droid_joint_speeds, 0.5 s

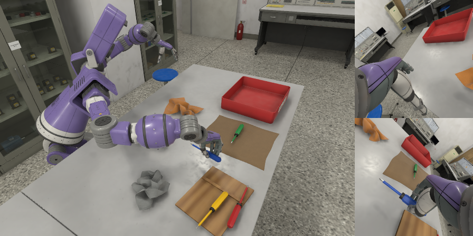R joints 72 94 -33 74 116 -60 -52, 482 -588 874, 10 -13 -99, 90 43 3, 17, tips 16 31 124, 21 63 125, 4 62 125, -13 60 121. L joints 135 44 -68 110 71 -98 61, 551 139 1003, 0 0 -100, -100 0 0, 96, tips 15 12 123, 21 -106 124, 4 -106 125, -12 -107 122. Torso joints 261. Base. Camera 143 -1179 1543, 27 77 -59, 93 -35 -4

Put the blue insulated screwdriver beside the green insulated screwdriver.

[-0.11, 0.04, 0.10, 0.40, -0.58, 0.38, 1.18, 0.98, -0.003, 0.000, 0.002, 0.000, 0.000, 0.000, 0.000, 0.000, 0.000, 0.002, -0.002, -0.001, 0.00, 0.00, 0.00, 0.00, 0.00, 0.00, 0.00, 0.00, 0.000, 0.000, 0.000, 0.000, 0.000, 0.000, 0.000, 0.000, 0.000, 0.000, 0.000, 0.000, 0.000, 0.000, 0.000, 0.000]
